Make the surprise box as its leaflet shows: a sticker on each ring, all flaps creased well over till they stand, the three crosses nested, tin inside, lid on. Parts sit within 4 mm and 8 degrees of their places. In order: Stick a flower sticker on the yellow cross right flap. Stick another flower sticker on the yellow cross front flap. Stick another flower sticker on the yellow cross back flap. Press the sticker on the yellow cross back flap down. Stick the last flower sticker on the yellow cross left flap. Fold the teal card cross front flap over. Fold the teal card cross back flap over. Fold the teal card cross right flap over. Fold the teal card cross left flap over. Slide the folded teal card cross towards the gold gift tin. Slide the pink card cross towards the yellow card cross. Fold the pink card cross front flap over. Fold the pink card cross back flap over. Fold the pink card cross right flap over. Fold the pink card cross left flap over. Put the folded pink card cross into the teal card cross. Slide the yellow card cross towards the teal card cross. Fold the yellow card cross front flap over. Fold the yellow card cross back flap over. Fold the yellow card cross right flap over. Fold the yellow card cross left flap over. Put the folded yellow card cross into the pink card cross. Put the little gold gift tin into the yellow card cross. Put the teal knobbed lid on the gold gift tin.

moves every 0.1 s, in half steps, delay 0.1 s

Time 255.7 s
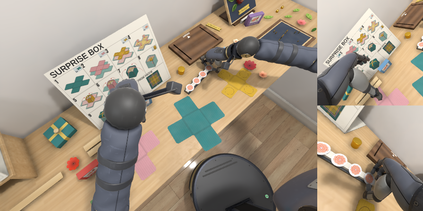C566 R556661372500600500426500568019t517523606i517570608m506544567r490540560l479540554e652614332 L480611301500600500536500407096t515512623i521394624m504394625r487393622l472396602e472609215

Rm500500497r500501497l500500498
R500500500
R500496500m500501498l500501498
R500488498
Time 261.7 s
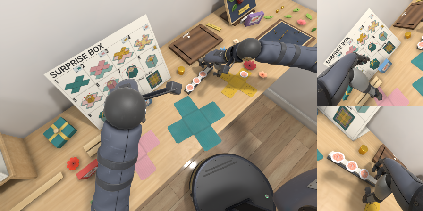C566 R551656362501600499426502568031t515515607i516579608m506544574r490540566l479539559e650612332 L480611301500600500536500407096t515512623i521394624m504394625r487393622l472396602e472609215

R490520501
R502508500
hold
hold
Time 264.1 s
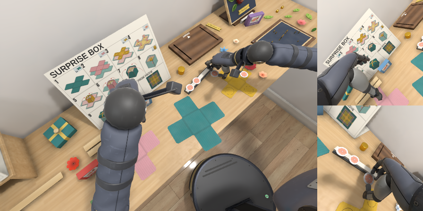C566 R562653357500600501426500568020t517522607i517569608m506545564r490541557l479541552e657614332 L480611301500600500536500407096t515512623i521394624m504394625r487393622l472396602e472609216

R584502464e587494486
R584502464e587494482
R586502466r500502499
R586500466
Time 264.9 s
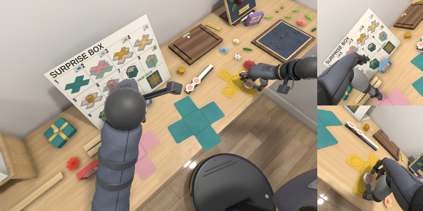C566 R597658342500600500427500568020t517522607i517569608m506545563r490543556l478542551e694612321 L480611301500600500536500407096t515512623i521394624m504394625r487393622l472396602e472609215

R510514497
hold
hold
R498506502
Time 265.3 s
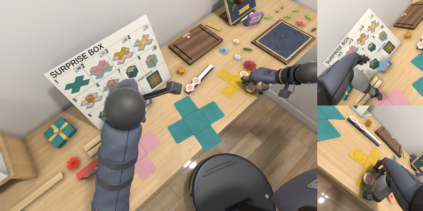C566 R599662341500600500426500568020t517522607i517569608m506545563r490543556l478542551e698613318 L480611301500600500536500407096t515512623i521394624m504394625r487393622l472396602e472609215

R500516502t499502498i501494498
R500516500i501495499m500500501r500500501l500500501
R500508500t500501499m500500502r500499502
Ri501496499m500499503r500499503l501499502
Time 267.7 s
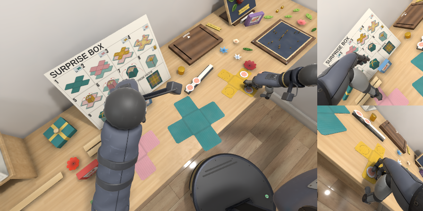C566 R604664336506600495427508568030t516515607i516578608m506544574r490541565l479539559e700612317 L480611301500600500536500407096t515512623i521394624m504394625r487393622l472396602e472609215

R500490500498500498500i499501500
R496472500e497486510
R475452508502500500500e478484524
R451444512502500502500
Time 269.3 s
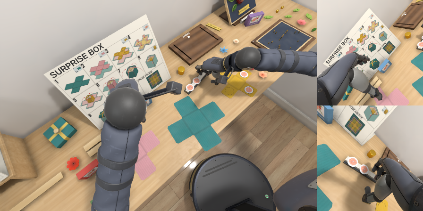C566 R546654351501600499426502568031t516515607i516579608m506544574r490540566l478539560e647614331 L480611301500600500536500407096t515512623i521394624m504394625r487393622l472396602e472609215

R461534511i500499500
R490520505
hold
R504502500
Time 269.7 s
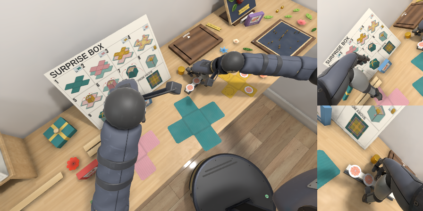C566 R539660353500600499426501568031t516515607i516578608m506544574r490540566l478539560e638616329 L480611301500600500536500407096t515512623i521394624m504394625r487393622l472396602e472609215

hold
hold
R500504500t500503499i500496500
R502508500t501511499i501488500
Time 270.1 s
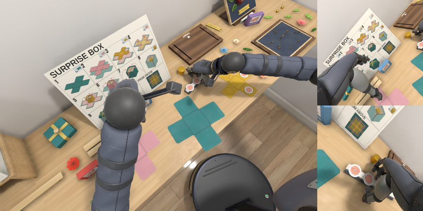C566 R539660353500600500426500568030t516516607i516578608m506544574r490540566l478539560e638616329 L480611301500600500536500407096t515512623i521394624m504394625r487393622l472396602e472609215

R502506498t501512499i501488500
Rt501510500i501489500
Rt500502500i500499499
Rt500498499i501496498m500500499r500500499l501500499
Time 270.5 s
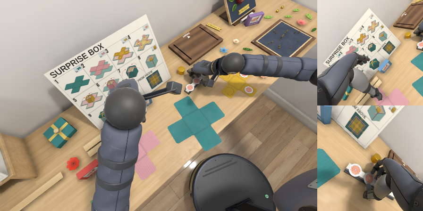C566 R539661353500600500426500568019t517523608i517570609m506544574r490540566l478539560e638617329 L480611301500600500536500407096t515512623i521394624m504394625r487393622l472396602e472609215

Rt500501498i501494497m500500497r500500497l501500497
Rt500501498
Rt500501499i501496498m500500497r500500497l501500497
Ri501495498m500500497r500500497
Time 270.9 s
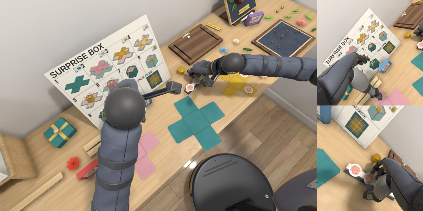C566 R539661353500600500426500568019t517522607i517569608m506544571r490540563l479539557e638617329 L480611301500600500536500407096t515512623i521394624m504394625r487393622l472396602e472609215

R502498500t500502499m500500497l501501498
R500492502m500500497r500500497l500500498
R500482500m500500497l500500498e500486506
R506474500m500500497r500501497l500500498e505482510
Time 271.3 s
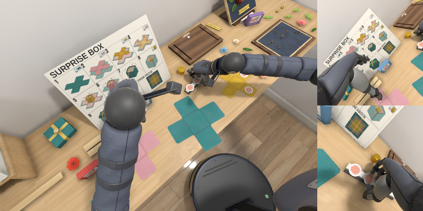C566 R539660353500600499426500568019t517522607i517569607m506544567r490540560l479539554e638617329 L480611301500600500536500407096t515512623i521394624m504394625r487393622l472396602e472609215

R537468509
R570468521m500501498l500501499
R588480526
R594494525500500500500m500501498r500501499l500501499
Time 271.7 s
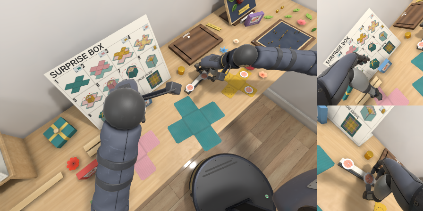C566 R550653356500600500426500568020t517522607i517569607m506544564r490541557l479540552e646614331 L480611301500600500536500407096t515512623i521394624m504394625r487393622l472396602e472609215

R596500523
R592506523e588492496
R578532520r499501499l500501499
R561554516
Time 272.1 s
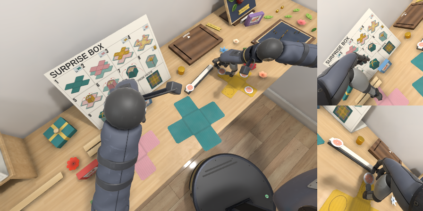C566 R570655361500600500426500568020t517522607i517569607m506545563r490542557l478541551e666613331 L480611301500600500536500407096t515512623i521394624m504394625r487393622l472396602e472609215

R533542510
hold
R500500500
hold
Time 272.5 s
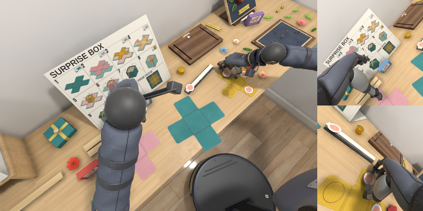C566 R576662363500600500426500568020t517522607i517569607m506545563r490542556l478542551e673615329 L480611301500600500536500407096t515512623i521394624m504394625r487393622l472396602e472609216

R500502500t499501499r500501500
R500508500t499500499i500497499
R500516498m500500501r500500501l501500501
R498514498t499499499i500498500m500499502r500499502l501499502
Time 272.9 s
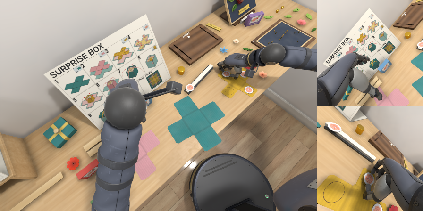C566 R576663363500600500426500568020t516522607i517569607m506545563r490543556l478542551e673616329 L480611301500600500536500407096t515512623i521394624m504394625r487393622l472396602e472609216

R498508500t500499499i500499500m500499503r500499502l501499502
Rt500502499i500497500m500499503r500499502l500499502
Rm500500503r500499502l500500502
Rt500501500m500500503r500500502
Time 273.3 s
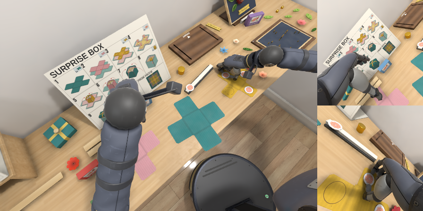C566 R576665363500600500426500568020t516521606i517569608m506544566r490542559l478540553e673617328 L480611301500600500536500407096t515512623i521394624m504394625r487393622l472396602e472609216

Rr500500502l501500502
Ri500498499r500500501
Ri500499500m500500499r500500499l500500499
Rt500499500i500501500
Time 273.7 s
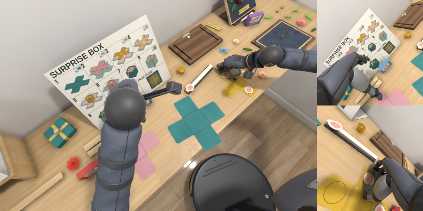C566 R576664363500600500426500568020t516521606i517569608m506544568r490541561l479540555e673617328 L480611301500600500536500407096t515512623i521394624m504394625r487393622l472396602e472609216

Rt500498500i500503500
Rt499496500i499504500
Rt499493503i499510500m500500503r500500502l501499502
Rt500496501i499508500m500500505l501499504
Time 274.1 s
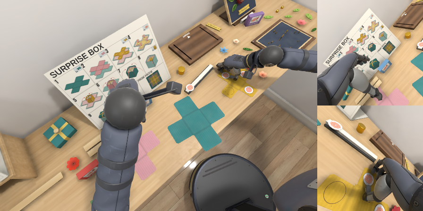C566 R576664363500600500426500568025t516518606i516572609m506544567r490541560l478540554e673617328 L480611301500600500536500407096t515512623i521394624m504394625r487393622l472396602e472609216

Rt500498500m500500505
Rm500500503r500500502l500500503
R500494500m500500502r500500502
R504488496500500498500r500500502
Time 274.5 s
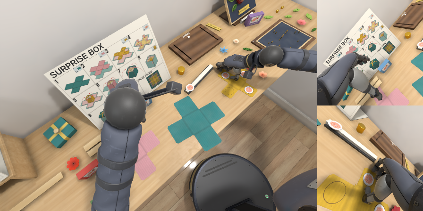C566 R576664363500600500426500568031t516515607i516579608m506544573r490541563l478539558e673617328 L480611301500600500536500407096t515512623i521394624m504394625r487393622l472396602e472609216

R519488481493500492500r500500502l501500501
R530492468487500489500
R522504474491500491500r500499501
R509516489r500499501
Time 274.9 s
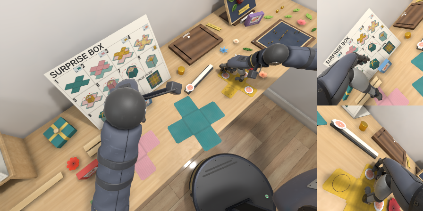C566 R581663358506600494427508568031t516515607i516579608m506544574r490541565l479539559e675615328 L480611301500600500536500407096t515512623i521394624m504394625r487393622l472396602e472609216

R500516498
R500504500
R500490500
R496474498
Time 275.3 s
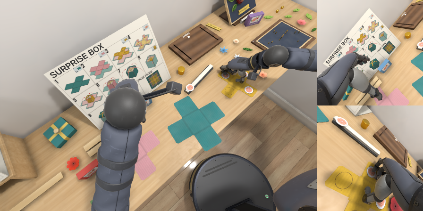C566 R581664357507600494427509568031t516515607i516579608m506544574r490540566l479539559e675615328 L480611301500600500536500407096t515512623i521394624m504394625r487393622l472396602e472609216

R469452492500500502500e477480514
R441442484502500504500e451480520
R418460478504500504500e429492517
R406488473e415504510
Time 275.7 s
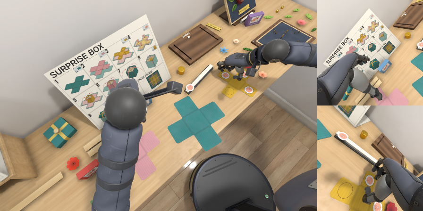C566 R572654355505600496427506568031t516515607i516579608m506544574r490540566l479539559e670612331 L480611301500600500536500407096t515512623i521394624m504394625r487393622l472396602e472609215

R400500473502500502500e408508503
R400500473504500504500e408506499
R402500471504500504500
R402502471504500504500
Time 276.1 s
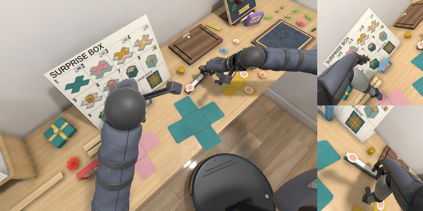C566 R550653349503600498426504568031t516515607i516579608m506544574r490540566l479539559e650613332 L480611301500600500536500407096t515512623i521394624m504394625r487393622l472396602e472609215

R408520475504500504500
R422536478502500504500
R457532487502500504500
R488520497
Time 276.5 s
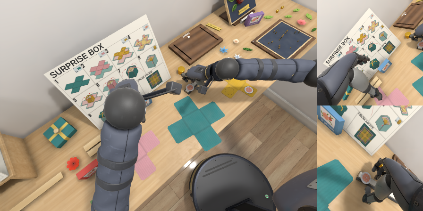C566 R531658343501600499426501568031t516515607i516579608m506544574r490540566l479539559e631615327 L479611301500600500536500407096t515512623i521394624m504394625r487393622l472396602e472609215

hold
hold
R502500500
hold
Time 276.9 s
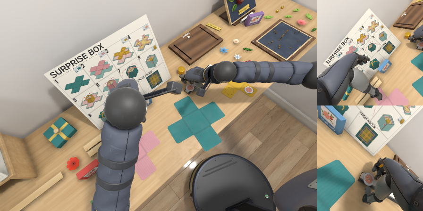C566 R531660344500600500426500568031t516515607i516579608m506544574r490540566l479539559e630617326 L480611301500600500536500407096t515512623i521394624m504394625r487393622l472396602e472609215

Rt501504499i501496499
R502504500t502512499i502488499
R502508500t501512499
R502506500t501510500i501489500
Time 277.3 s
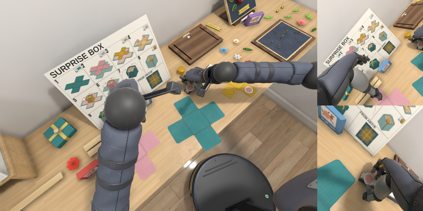C566 R531661344500600500426500568019t517523607i517570608m506544574r490540566l479539559e630617326 L480611301500600500536500407096t515512623i521394624m504394625r487393622l472396602e472609215

Rt500500501i500499499
Rt499498499i500497498m500500499r500500499l500500499
Rt500500498i501494497m500500497r500500497l500500497
Rt500501498
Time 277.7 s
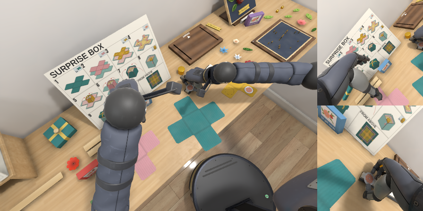C566 R531661344500600500426500568019t516522607i517570607m506544573r490540565l479539559e630617326 L480611301500600500536500407096t515512623i521394624m504394625r487393622l472396602e472609215

Rt500504499i501493499m500500497r500500497l501500497
Rm500500497r500500497
Ri501493498m500500497l501501498
R500498500m500500497r500500497l500500498
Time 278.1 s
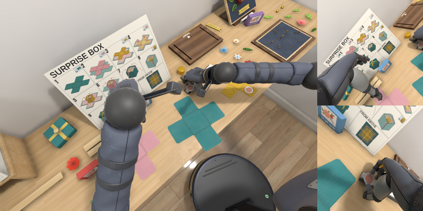C566 R531661344500600500426500568019t517522607i517569608m506544569r490540561l479540555e630617326 L480611301500600500536500407096t515512623i521394624m504394625r487393622l472396602e472609215

R500494500m500500497l500500498
R500484500t500504498m500500497r500501497l500500498
R506474500e505484510
R536468497m500501497l500501498e533484518
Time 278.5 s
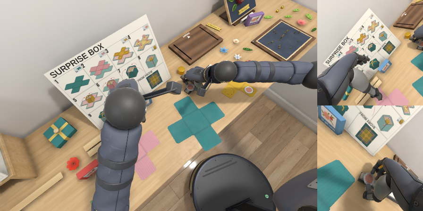C566 R531659344500600500426500568019t517522607i517569608m506544565r490541558l479540553e630617326 L480611301500600500536500407096t515512623i521394624m504394625r487393622l472396602e472609215

R566468495
R586480496r499501499l500501499
R594494493
R594498493
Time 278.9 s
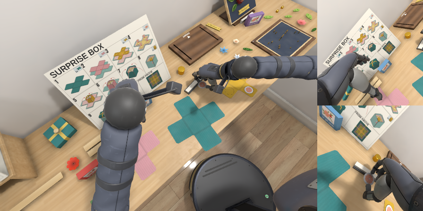C566 R546653343500600501426500568020t517522607i517569608m506545563r490542557l478541551e642615330 L480611301500600500536500407096t515512623i521394624m504394625r487393622l472396602e472609215

R592500493r500502499l500501500
R592502493e592494497
R590508493
R576532494
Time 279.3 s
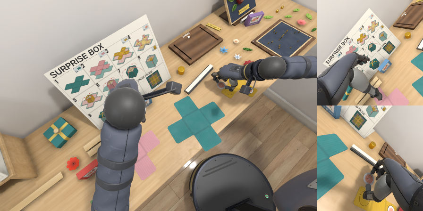C566 R567653341500600501426499568020t517522607i517569608m506545563r490543556l478542551e663616330 L480611301500600500536500407096t515512623i521394624m504394625r487393622l472396602e472609215

R556554496
R530540496
R510514499
hold
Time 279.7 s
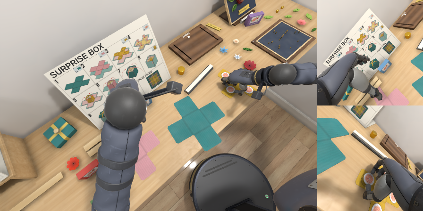C566 R577661340500600500426500568020t517522607i517569608m506545563r490543556l478542551e676618326 L480611301500600500536500407096t515512623i521394624m504394625r487393622l472396602e472609215

hold
R500508500t500503498i501494498
R500516498t500502498i501495498
R500514498m500500501r500499501l501499501
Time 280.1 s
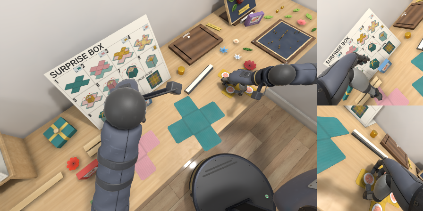C566 R577663340500600500426500568020t517522607i517569608m506545563r490543556l478542551e676618326 L480611301500600500536500407096t515512623i521394624m504394625r487393622l472396602e472609215

R500508500t500501499i501496499m500500502r500499502
Rt499500499m500499503r500499503l501499502
Rm500499503l500499502
Ri500497498m500499503r500499502l500499502
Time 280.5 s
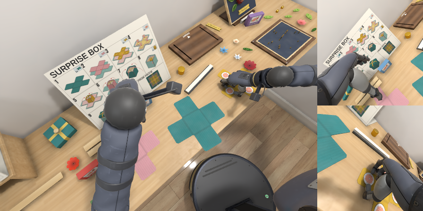C566 R577664340500600500426500568020t517522607i517569608m506544565r490542558l479541553e676619326 L480611301500600500536500407096t515512623i521394624m504394625r487393622l472396602e472609215

Ri500498499r500499502l500499502
R500500500
Rt500501500i500499500m500500499r500501500l500500499
Rt500499500i500501500r500501499
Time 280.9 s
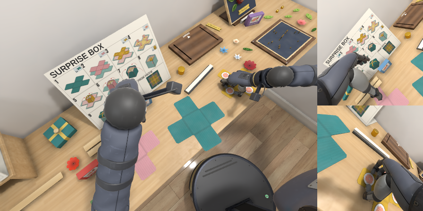C566 R577664340500600500426500568020t516521606i517569608m506544568r490541560l478540555e676619326 L480611301500600500536500407096t515512623i521394624m504394625r487393622l472396602e472609215

Rt500497500i500502500l500501499
Rt499496500i500504500r500500499
Rt499493502i499509500m500500503r500500502l500500502
Rt500496501m500500505r500500503l500500503
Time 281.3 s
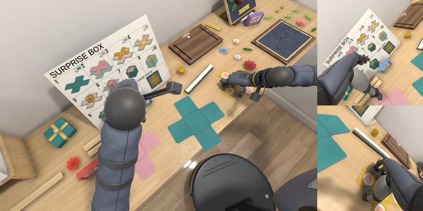C566 R577665340500600500426500568025t516518607i517572608m506544567r490542559l478541554e676619326 L480611301500600500536500407096t515512623i521394624m504394625r487393622l472396602e472609215

Rm500500506
Rr500500502
R500494500m500500503r500500502l500500502
R504488498498500498500
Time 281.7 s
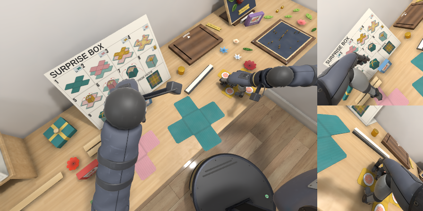C566 R577664340500600500426500568031t516515608i516578608m506543573r490542563l478540557e676619326 L480611301500600500536500407096t515512623i521394624m504394625r487393622l472396602e472609215

R519488481493500492500r500499502
R530492468489500489500l501500501
R522504476491500491500
R509516491r500499501l501499501
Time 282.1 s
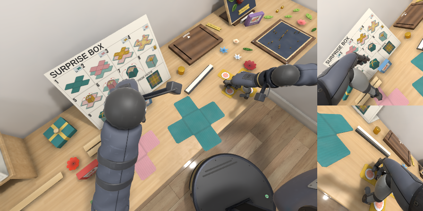C566 R581662336506600495427508568031t516515608i516579608m506543574r490541565l478540558e677618326 L480611301500600500536500407096t515512623i521394624m504394625r487393622l472396602e472609215

R502514498
R500504500
R500490500
R500472498e497482510
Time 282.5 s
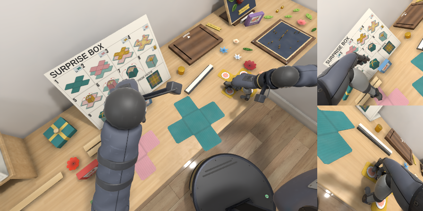C566 R582664335507600494427509567031t516515608i516578607m506543574r490540566l479539559e678618326 L480611301500600500536500407096t515512623i521394624m504394625r487393622l472396602e472609215

R495448490500496500500
R491438481498488498500
R484452467496478496500
R479474455496470494500
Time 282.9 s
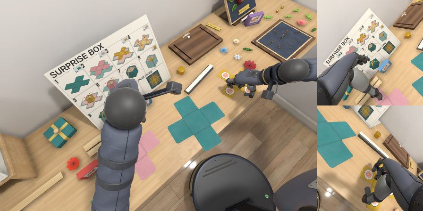C566 R580653332508599494423510563031t516515608i516579608m506543574r490540566l479539559e676614328 L480611301500600500536500407096t515512623i521394624m504394625r487393622l472396602e472609215

R476484448496466494500
R476486446496466494500
R476486448494466494500
R476486448494466494500
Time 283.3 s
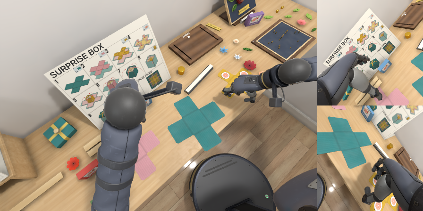C566 R576649321514599493410516540031t516515608i516579608m506543574r490540566l479539559e670612331 L480611301500600500536500407096t515512623i521394624m504394625r487393622l472396602e472609215

R476486448496466496500
R478486445496466496500
R478484447494466494500
R476484448494466494500
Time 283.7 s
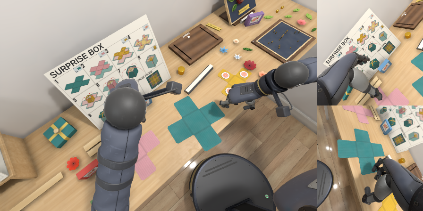C566 R570646307520598494403521511031t516515608i516579608m506543574r490540566l479539559e658610333 L480611301500600500536500407096t515512623i521394624m504394625r487393622l472396602e472609215

R476486448494466494500
R476486448496466494500
R476486446496466494500e446486502
R478488449496470496500
